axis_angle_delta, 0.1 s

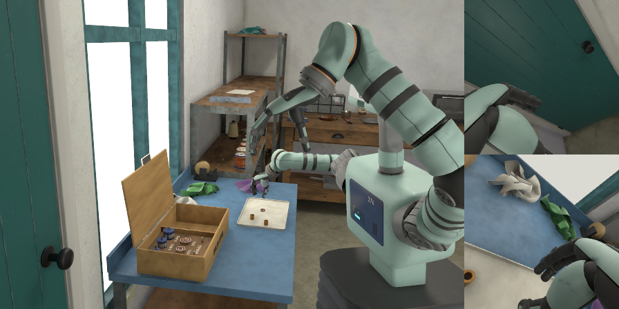R 245 -632 97, 0 0 -100, 66 -75 0, 35, tips 13 16 104, 18 63 105, 4 63 105. L 465 289 568, 0 0 -100, -100 0 0, 81, tips 13 10 103, 18 -89 104, 3 -90 105. Base. Camera 683 955 758, -19 -94 -28, -98 19 3

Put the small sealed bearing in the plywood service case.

right position: -1.9 -1.7 -2.8; rotation: -0.26 0.18 -0.95 1.4; gripper: 3.5; thumb: 0.0 0.0 0.0; index: 0.0 0.0 0.0; middle: 0.0 0.0 0.0
left position: 0.0 0.0 0.0; rotation: -1.00 0.05 0.06 0.1
base: 0.0 0.0 0.0
